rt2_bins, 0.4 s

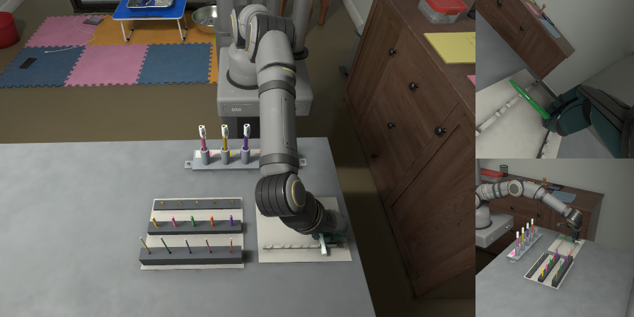R 591 136 22, 0 0 -100, -1 100 0, 7, tips 13 29 104, 20 49 106, 5 49 105. Base. Camera 839 -30 602, -62 -1 -79, 0 100 -2

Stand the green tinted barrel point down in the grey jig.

0 126 128 147 121 118 122 255 128 128 128 128 128 128 128 128 128 128 128 128
